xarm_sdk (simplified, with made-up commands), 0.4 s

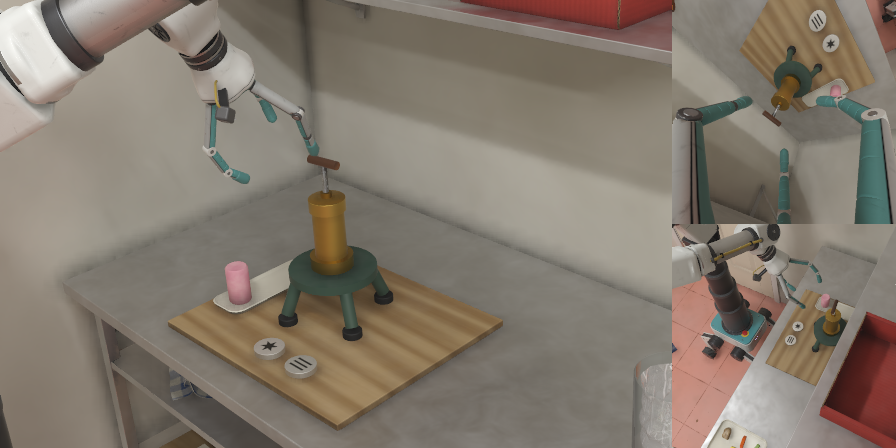R 509 -64 345, 53 15 -83, -36 93 -7, 109, tips 0 -61 199, 53 31 199, -53 31 200. Camera -252 -1180 873, 55 71 -44, 77 -64 -8
arm.set_servo_cartesian([508.8, -64.2, 344.8, -175.4, 33.1, -156.2])
arm.set_gripper_position(532)
arm.move_thumb(0.0, -60.9, 199.3)
arm.move_index(53.1, 30.7, 199.2)
arm.move_middle(-52.7, 31.0, 199.7)

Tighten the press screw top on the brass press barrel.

finish()
